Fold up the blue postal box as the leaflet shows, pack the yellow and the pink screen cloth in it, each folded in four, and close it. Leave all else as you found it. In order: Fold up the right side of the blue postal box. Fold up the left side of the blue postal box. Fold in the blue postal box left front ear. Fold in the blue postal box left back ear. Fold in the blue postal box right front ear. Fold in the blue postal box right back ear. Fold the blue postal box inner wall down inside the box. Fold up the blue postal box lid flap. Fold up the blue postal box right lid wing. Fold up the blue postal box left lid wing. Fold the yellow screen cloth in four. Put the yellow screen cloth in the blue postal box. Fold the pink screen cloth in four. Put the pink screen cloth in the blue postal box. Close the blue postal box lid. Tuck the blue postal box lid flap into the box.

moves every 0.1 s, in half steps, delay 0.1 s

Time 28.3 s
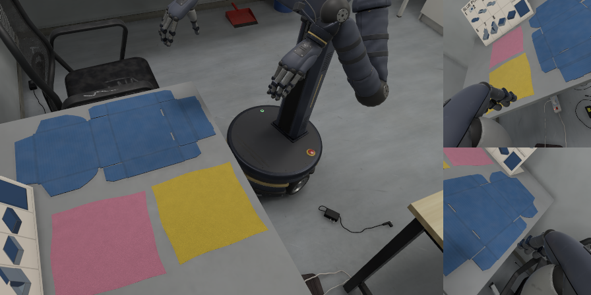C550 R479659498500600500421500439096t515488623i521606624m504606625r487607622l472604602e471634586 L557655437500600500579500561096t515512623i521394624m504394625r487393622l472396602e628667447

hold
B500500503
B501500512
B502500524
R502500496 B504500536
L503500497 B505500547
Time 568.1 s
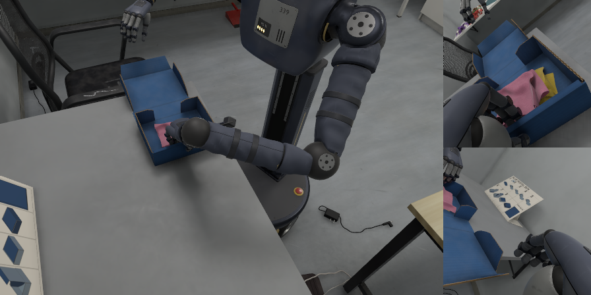C550 R436681526486586451474449418073t515502625i521591625m504591625r487591622l473590609e471578575 L486696412497600508541508409008t515465625i521442626m504442625r488442622l472441609e571662374

R495528513488490504500l500503499 Lt500501500i500501500m500505500r500501500l500505500
R495528511488490502500 Lm500502500l500505500
R498528510488490502500l500501500 Lt501491497i499505498m500500499r500502499l500501500
R499530508490490504500 Lt501483495i499508497m500501499l501501500
R500530506490490504500 Lt502479493i499510497m500503499
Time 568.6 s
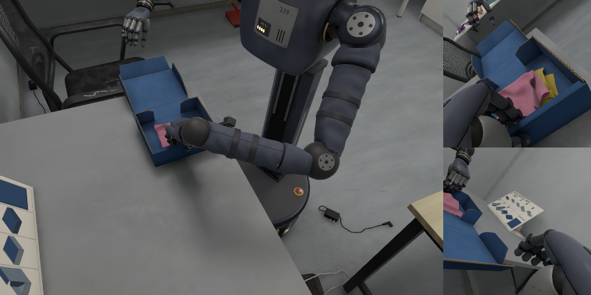C550 R435689529488579440484439422074t515502625i521591625m504591625r487592621l472593608e464591575 L486696412497600508541508409005t515464624i521444625m504443625r487444622l472444610e571662374

R498530504488488502500 Lm500503499r500502499l501502499
R499532502488488502500 Lt501483494i500510496m500504498
R500534500488490502500
R501534498488490502500 Ll500501500
R503536497489490500500 Lm501503499
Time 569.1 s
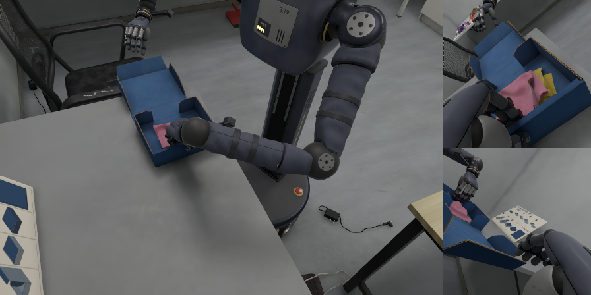C550 R435697528493572431492431428074t515502625i521591625m504591625r487592621l472593608e458606573 L486696412497600508541508409005t515464624i521444625m504444625r487444621l472445609e571662374

R503536497489490500500
R502536496489490500500
R502538494488488502500
R505538493488488502500
R505536493489490500500 L500502500
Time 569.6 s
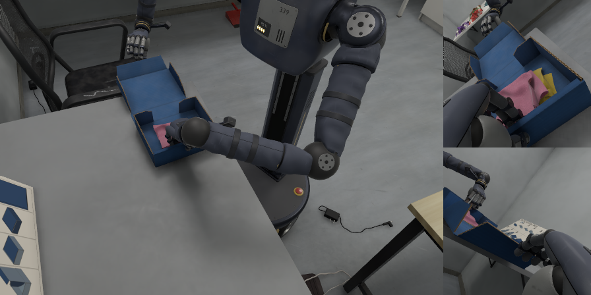C550 R436707527501564423500423436074t515502625i521591625m504591625r487592621l472593608e454623567 L486696412497600508541508409005t515464624i522444625m505444625r487444621l472445610e571662374

R506534491489492500500 Ll501502499
R507534488491492501500
R511534483494492500500 L500504500
R516534476496492498500
R518530473496494500500
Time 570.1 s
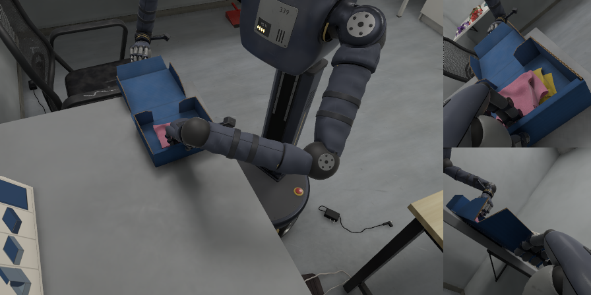C550 R439716523508558419505418442074t515502625i521591625m504591625r487592621l472593608e453637562 L486696412497600508541508409005t516464624i522444625m505444625r487444621l473445609e571662374

R516524470496494500500
R516518470
R514512471
R510506480e494500493
R505502487
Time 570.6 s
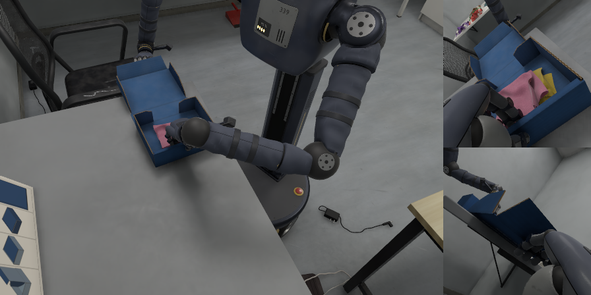C550 R443721515510556418506417444074t515502625i521591625m504591625r487592621l472593608e453641559 L486696412497600508541508409005t516464624i522444625m505444625r487444621l473445609e571662374

R503502493
hold
hold
hold
R500498496500498500500
R499498491500496500500
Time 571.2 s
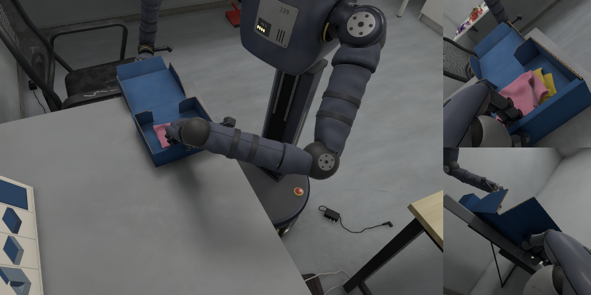C550 R444721514511556418507417444074t515502625i521591625m504591625r487592621l472593608e453641558 L486696412497600508541508409005t516464624i522444625m505444625r487444621l473445609e571662374

R497496490500496500500
R499490493498496499500
R498476495498496499500
R499464497
R501460498500498500500
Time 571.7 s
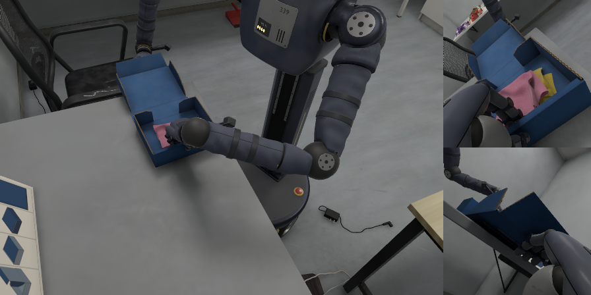C550 R443716512513556418508417445074t515502625i521591625m504591625r487592621l472593608e452636560 L486696412497600508541508409005t516464624i522444625m505444625r487444621l473445609e571662374

R502460496
R500462496500498500500
R500464494498498499500
R501466492498498499500
R504466491
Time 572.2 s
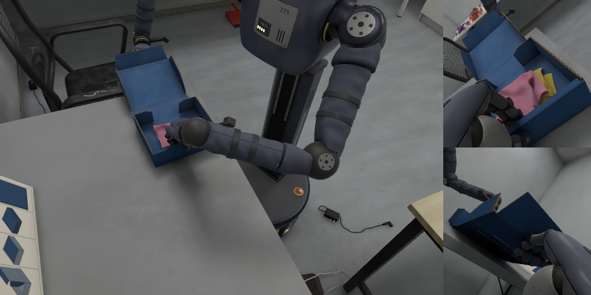C550 R444706511515555418509417445074t515502625i521591625m504591625r487592621l472593608e452626564 L486696412497600508541508409005t516464624i522444625m505444625r487444621l473445609e571662374

R504464491498498499500
R503466488 Lt499483494l501501500
R503468486498498499500
R503468486
R505466487498498499500
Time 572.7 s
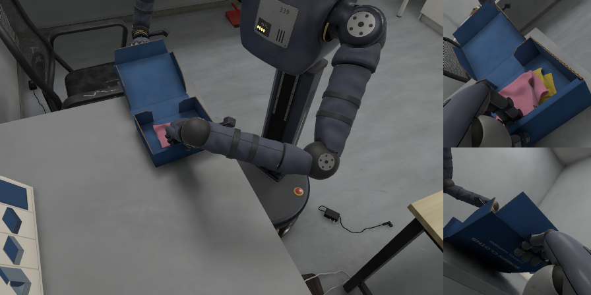C550 R445695507516554418510416447074t515502625i521591625m504591625r487592621l472593608e454618568 L486696412497600508541508409005t515464624i522444625m505444625r487444621l473445610e571662374

R506468485
R505470483498496499500
R506470481
R508470481
R508470480497498501500
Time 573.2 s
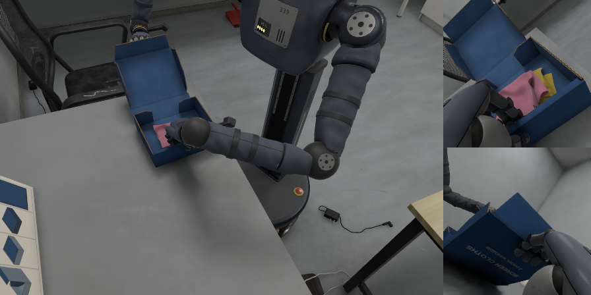C550 R447688503518554417511416447074t515502625i521591625m504591625r487592621l472593608e456612571 L486696412497600508541508409005t515464624i522444625m505444625r487444621l473445610e571662374

R506472479
R507474477498498499500m500501500
R509474478498496499500
R510476476498496499500
R511476474498498499500
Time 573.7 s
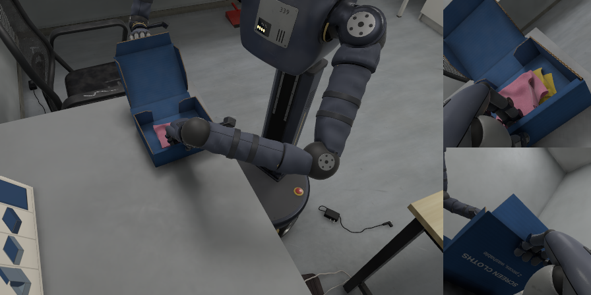C550 R449681497520552417512415449074t515502625i521591625m504591625r487592621l472593608e457608572 L486696412497600508541508409005t515464624i522444625m505444625r487444621l473445610e571662374

R511478474498498499500
R511480472496496498500
R512482470
R512484470496498498500
R512486470496498498500
